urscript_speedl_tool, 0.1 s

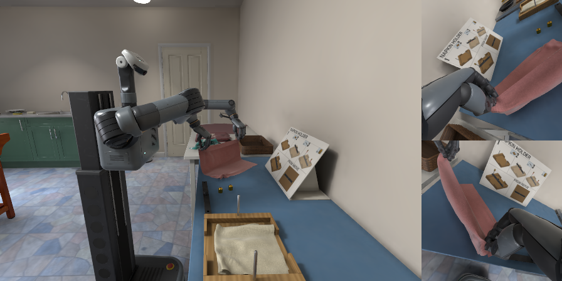R -46 337 1162, -14 98 14, 96 16 -23, 0, tips 17 35 123, 24 48 124, 6 50 125, -13 47 121. L 189 338 1390, -1 100 2, -64 -2 77, 0, tips 17 -47 120, 24 -58 125, 6 -56 125, -13 -51 121. Base. Camera 502, 0 25 97, 100 0 0

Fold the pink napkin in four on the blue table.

speedl(in_tool([-0.047, 0.114, 0.096, -0.32, -0.22, 0.01]), a=5) # right
rq_move(255) # right
set_thumb([0.000, 0.000, 0.000]) # right
set_index([0.000, 0.000, 0.000]) # right
set_middle([0.000, 0.000, 0.000]) # right
set_ring([0.000, 0.000, 0.000]) # right
speedl(in_tool([-0.030, -0.102, 0.108, 0.21, 0.01, 0.00]), a=5) # left
rq_move(255) # left
set_thumb([0.000, 0.000, 0.000]) # left
set_index([0.000, 0.000, 0.000]) # left
set_middle([0.000, 0.000, 0.000]) # left
set_ring([0.000, 0.000, 0.000]) # left
set_base([0.000, 0.000, 0.00])
